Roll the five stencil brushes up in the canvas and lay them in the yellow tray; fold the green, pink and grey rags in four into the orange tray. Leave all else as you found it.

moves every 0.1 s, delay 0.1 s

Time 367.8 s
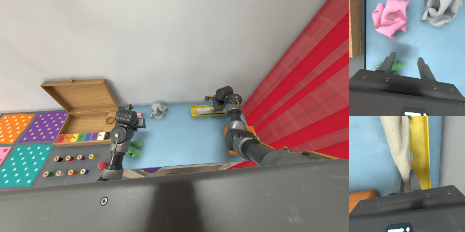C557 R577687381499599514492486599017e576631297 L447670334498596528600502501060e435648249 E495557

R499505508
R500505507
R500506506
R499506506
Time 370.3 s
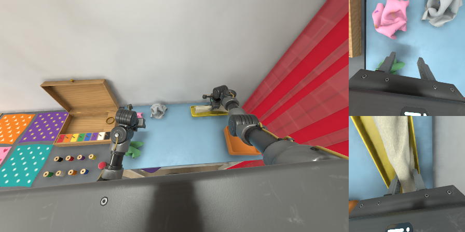C557 R576696391499599514492486599032e578619310 L447670334498596528600502501060e435648249 E495557

R500497498
hold
hold
hold
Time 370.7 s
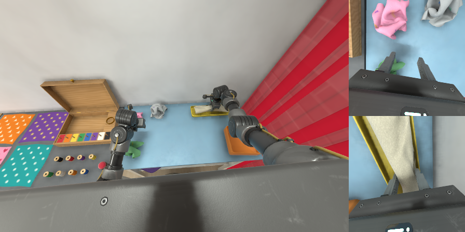C557 R576695391499599514492486599041e579620309 L447670334498596528600502501060e435648249 E495557

hold
hold
R499498500
R499496500
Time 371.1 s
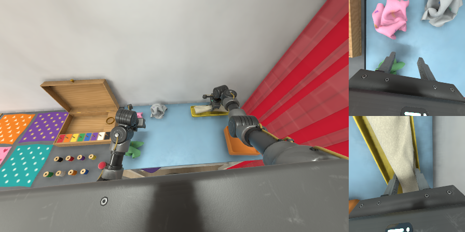C557 R576695391499599514492486599041e579620309 L447670334498596528600502501060e435648249 E495557

R500490500
R500484499500500500503
R500478499
R499476498500500500504
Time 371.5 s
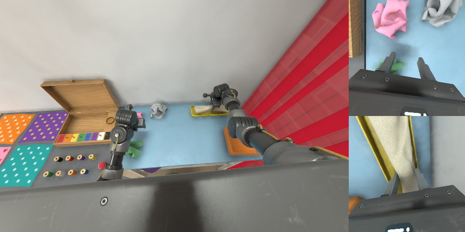C557 R576691391499599514492486599041e578621308 L447670334498596528600502501060e435648248 E495557

R497476497500501500500
R492478495
R486483491500502501500
R482487488500504501500
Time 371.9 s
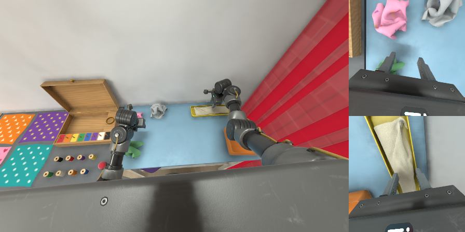C557 R574681389499599515493485599045e576624306 L447670334497596528600502501060e435648249 E495557

R479490487500505501500
R477491486501505501500
R476491486501504501500
R477491486500504501500
